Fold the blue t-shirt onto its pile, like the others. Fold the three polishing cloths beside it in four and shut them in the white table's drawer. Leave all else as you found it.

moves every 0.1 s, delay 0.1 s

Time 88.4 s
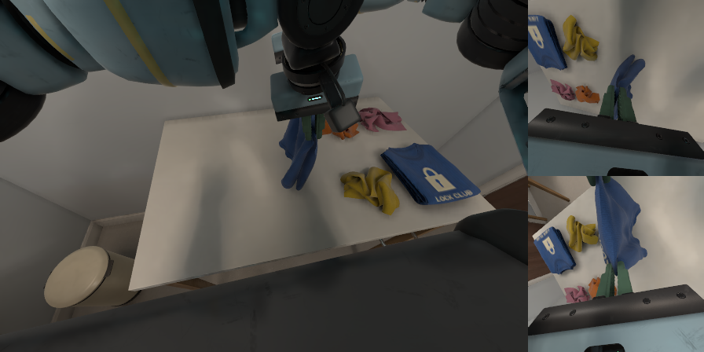C555 R523563350526593476403526497007e566512310 L524562318525594523403525503008e435519287 E489554

R505505495500488500500 L518504495500489500500
R503504496500491500500 L512504497500491500500
R501503498500493500500 L506504499500493500500
L502502500500496500500
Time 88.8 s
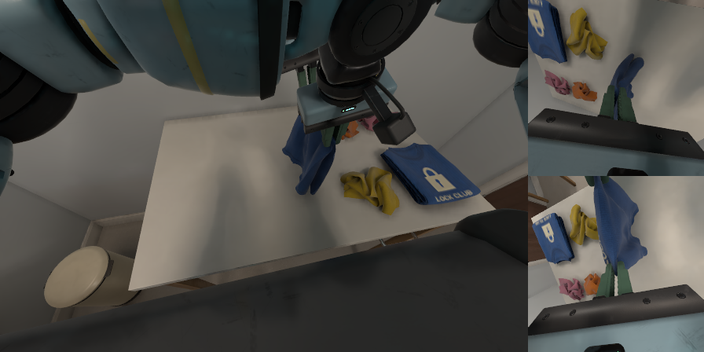C555 R525565348530594481405526481007e569512309 L531564316521594527404525487007e444517287 E489554

hold
hold
R500500499
hold
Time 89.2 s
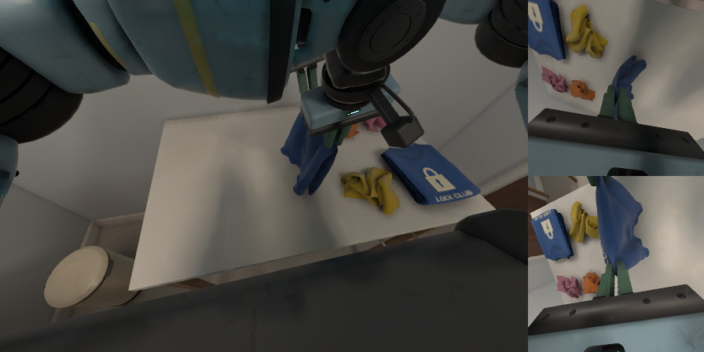C555 R525566348530594482406526478007e570512309 L532564316520594528405525484007e445517287 E489554

R500500500500499500500
hold
hold
hold
